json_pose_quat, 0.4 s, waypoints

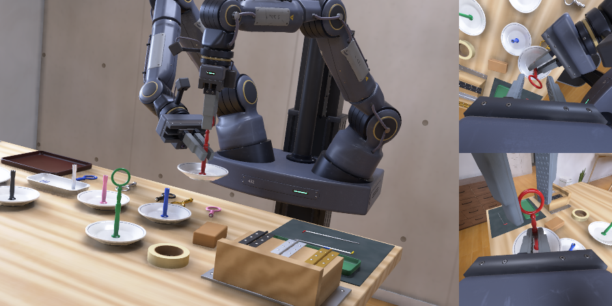R 536 -74 935, 47 80 -38, 86 -50 1, 9. L 535 -75 1004, 0 0 -100, -97 -26 0, 45. Camera 1753 424 1223, -92 -34 -21, -36 92 12
{"right": {"position": [0.536, -0.074, 0.935], "rotation": [0.276, -0.718, -0.416, -0.485], "gripper": 0.009}, "left": {"position": [0.535, -0.075, 1.004], "rotation": [0.002, -0.793, 0.609, 0.000], "gripper": 0.045}}

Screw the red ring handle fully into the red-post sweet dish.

{"right": {"position": [0.536, -0.074, 0.936], "gripper": 0.000}, "left": {"rotation": [0.001, -0.922, 0.386, -0.004], "gripper": 0.005}}
